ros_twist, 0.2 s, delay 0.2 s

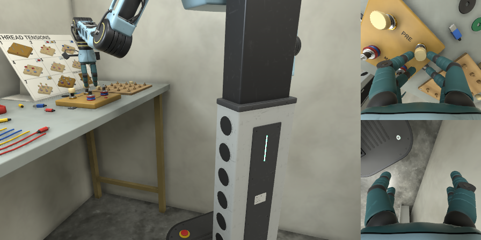R 134 -260 528, 22 -1 -98, 88 -42 20, 112, tips 19 -66 131, 19 66 131, -19 66 131, -19 -66 131. L 427 413 909, 0 0 -100, 100 -4 0, 23, tips 19 18 132, 19 -21 131, -19 -19 131, -19 19 131. Base. Camera -653 503 1076, 86 -40 -31, -42 -91 -1

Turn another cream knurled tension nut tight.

right_twist: {linear: {x: 0.000, y: 0.000, z: 0.000}, angular: {x: 0.00, y: 0.00, z: 0.00}}
right_gripper: {position: 0.112}
right_thumb: {thumb_x: 0.000, thumb_y: 0.000, thumb_z: 0.000}
right_index: {index_x: 0.000, index_y: 0.000, index_z: 0.000}
right_middle: {middle_x: 0.000, middle_y: 0.000, middle_z: 0.000}
right_ring: {ring_x: 0.000, ring_y: 0.000, ring_z: 0.000}
left_twist: {linear: {x: -0.034, y: 0.021, z: 0.002}, angular: {x: 0.01, y: 0.00, z: -2.07}}
left_gripper: {position: 0.005}
left_thumb: {thumb_x: 0.000, thumb_y: -0.042, thumb_z: -0.013}
left_index: {index_x: 0.000, index_y: 0.061, index_z: -0.020}
left_middle: {middle_x: 0.000, middle_y: 0.050, middle_z: -0.019}
left_ring: {ring_x: 0.000, ring_y: -0.050, ring_z: -0.019}
cmd_vel: {linear: {x: 0.000, y: 0.000}, angular: {z: 0.00}}
